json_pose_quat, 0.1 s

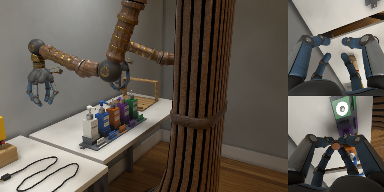R 438 -65 235, 1 -1 -100, -50 87 -1, 22, tips 0 -22 178, 21 0 178, 0 20 179, -20 0 178. L 614 363 235, 0 0 -100, -91 -43 0, 50, tips 0 35 178, 34 0 179, 0 -35 179, -35 0 179. Base. Camera -549 1271 698, 49 -82 -30, -86 -52 0
{"right": {"position": [0.438, -0.065, 0.235], "rotation": [0.002, -0.256, 0.967, -0.004], "gripper": 0.022, "thumb": [0.000, -0.022, 0.178], "index": [0.021, 0.000, 0.178], "middle": [0.000, 0.020, 0.179], "ring": [-0.020, 0.000, 0.178]}, "left": {"position": [0.614, 0.363, 0.235], "rotation": [0.002, 0.844, -0.536, 0.001], "gripper": 0.050, "thumb": [0.000, 0.035, 0.178], "index": [0.034, 0.000, 0.179], "middle": [0.000, -0.035, 0.179], "ring": [-0.035, 0.000, 0.179]}, "base": [0.000, 0.000, 0.000]}

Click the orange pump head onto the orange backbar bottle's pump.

{"right": {"position": [0.418, -0.006, 0.240], "rotation": [-0.001, -0.327, 0.945, 0.001], "gripper": 0.007, "thumb": [0.000, -0.008, 0.171], "index": [0.000, 0.001, 0.166], "middle": [0.000, -0.002, 0.166], "ring": [0.001, 0.000, 0.166]}, "left": {"position": [0.614, 0.363, 0.234], "gripper": 0.051, "index": [0.035, 0.000, 0.178], "middle": [0.000, -0.035, 0.178], "ring": [-0.035, 0.000, 0.178]}}
